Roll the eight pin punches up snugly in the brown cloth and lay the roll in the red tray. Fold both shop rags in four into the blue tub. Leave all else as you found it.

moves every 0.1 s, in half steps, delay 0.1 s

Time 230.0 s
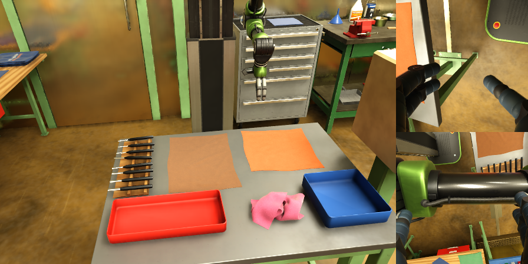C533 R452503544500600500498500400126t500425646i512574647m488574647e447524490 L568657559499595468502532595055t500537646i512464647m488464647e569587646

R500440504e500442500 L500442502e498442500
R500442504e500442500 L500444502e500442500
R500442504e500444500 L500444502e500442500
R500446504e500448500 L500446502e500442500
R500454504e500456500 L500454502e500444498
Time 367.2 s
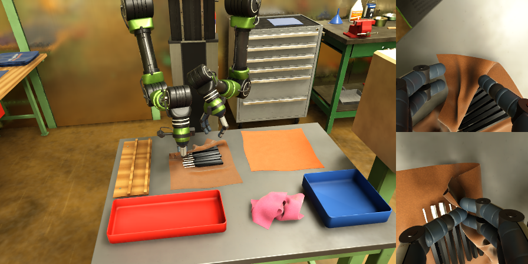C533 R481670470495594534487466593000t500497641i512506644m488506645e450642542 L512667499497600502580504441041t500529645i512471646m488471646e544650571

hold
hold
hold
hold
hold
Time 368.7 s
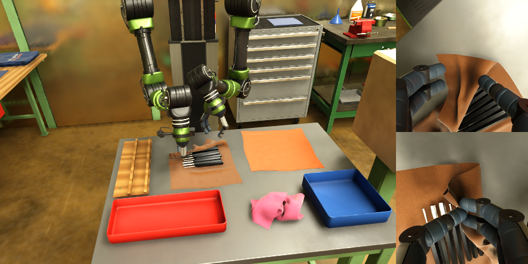C533 R481670470495594534487466593000t500497641i512506645m488506645e450642542 L512667499497600502580504441041t500529645i512471646m488471646e544650571

hold
hold
hold
hold
hold
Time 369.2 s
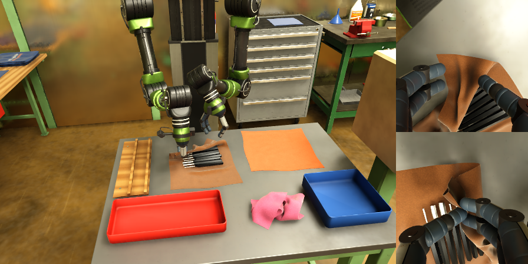C533 R481670470495594534487466593000t500497641i512506645m488506645e450642542 L512667499497600502580504441041t500529645i512471646m488471646e544650571

hold
hold
hold
L500500502
L500506502
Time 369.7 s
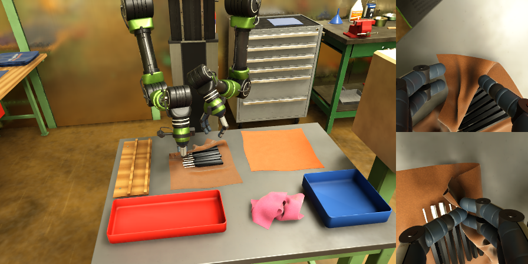C533 R481670470495594534487466593000t500497641i512506645m488506645e450642542 L512667499497600502580504441041t500529645i512471646m488471646e544650571

L500514502500498500500
L500526502
R500500504 L498534504
L498538504500498500500
R501500506 L500534504
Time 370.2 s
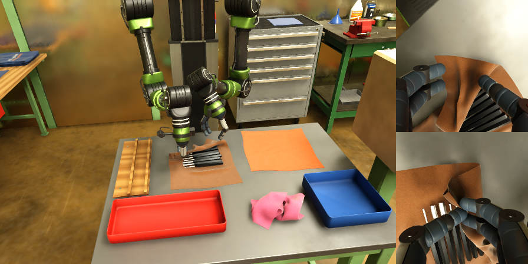C533 R481670470495594534487466593000t500497641i512506645m488506645e450642542 L512671499497600502581504441041t500529645i512471646m488471646e544650572

L500526502498496500500
R501500506 L500520502
L500516502500496500500
R503500506 L500512502500496500500
L500510502500494500500
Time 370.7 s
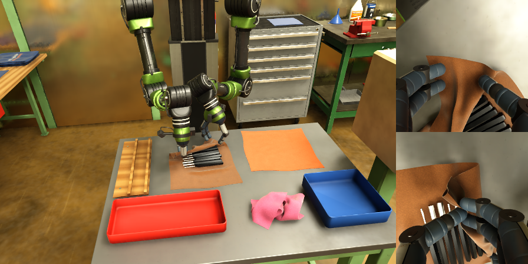C533 R481670471495594534487466593000t500497641i512506645m488506645e450643542 L512676499497600502582503443041t500529645i512471646m488471646e546650574

L500508502
R500498504 L500506502500496500500
L500504502500496500500
hold
Lt500501501
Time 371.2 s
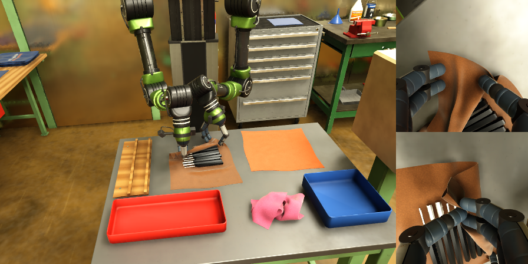C533 R482670471495594534487466593000t500497641i512506644m488506645e450643543 L512678499497600502584503445041t500529645i512471646m488471646e546650574

hold
L500504502
hold
hold
hold
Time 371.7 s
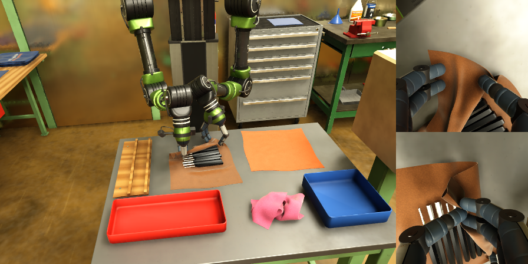C533 R482670471495594534487466593000t500497641i512506644m488506645e450643543 L512678499497600501584503446041t500529645i512471646m488471646e546650574

Lt500499501i500503500m500502500
Lt500495499i500504499m500504499
Lt500499500i500502500m500502500
Lt500493498i500505499m500505499
Lt500500501i500502501m500501501
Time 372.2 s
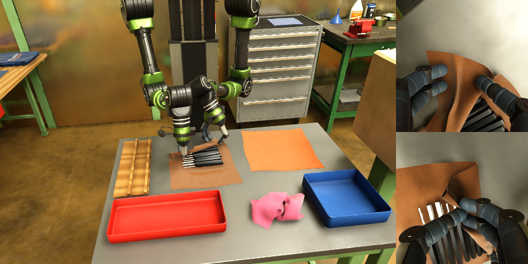C533 R482670471495594534487466593000t500497641i512506644m488506645e450643543 L512678499498600501584503446035t500526645i512474646m488474646e546650574

Lt500493499i500506499m500506499
Lt500485496i500512497m500512497
Lt500477491i500519494m500519494
Lt500484494i500513496m500514496
Lt500496500i500505500m500505500
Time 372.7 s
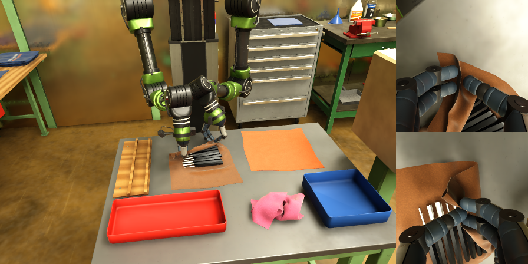C533 R482670471495594534487466593000t500497641i512506644m488506645e450643543 L512678499497600502584503446000t500506639i512490642m488490642e546650574

Lt500502502i500500501m500500501
L498500502t500508504i500495502m500495502
Lt500513505i500490503m500490503
Lt500514505i500489503m500489503
Lt500511503
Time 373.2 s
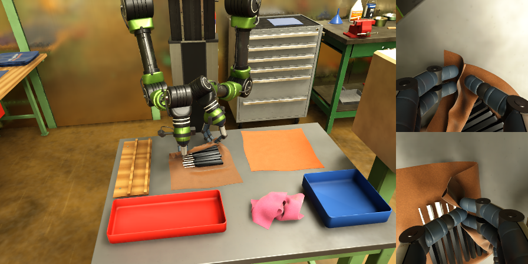C533 R482670471495594534487466593000t500497641i512506645m488506645e450643543 L512678499497600502584503446011t500513643i512485645m488485645e546650574

Lt500509503
Lt500505502i500499501m500499501
Lt500496499i500505499m500505499
Lt500488496i500511497m500511497
Lt500482493i500515495m500515495
Lt500488496i500510497m500510497
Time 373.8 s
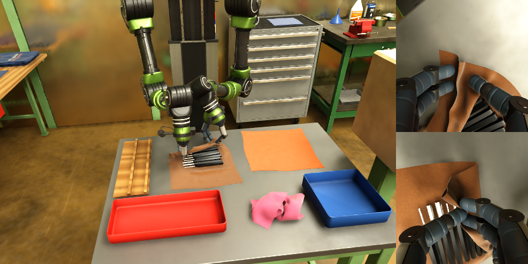C533 R482670471495594534487466593000t500497641i512506645m488506645e450643543 L512678499497600502584503446012t500514643i512485645m488485645e546650574

Lt500497500i500503500m500503500
L500498502t500502502i500500501m500500501
Lt500504502i500498501m500498501
Lt500508503i500495502m500495502
Lt500510504i500492503m500492503
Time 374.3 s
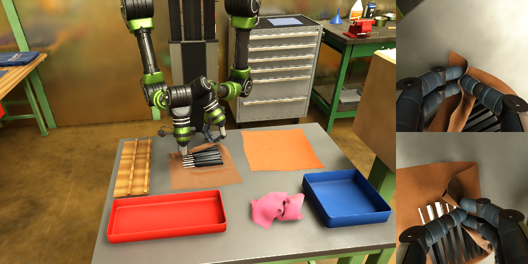C533 R482670471495594534487466593000t500497641i512506644m488506645e450643543 L512678499497600502584503446000t500507641i512491644m488491644e546650574

Lt500509503
Lt500508503i500494502m500494502
Lt500507502i500495501m500495501
Lt500500501i500501500m500501500
Lt500493498i500508498m500508498
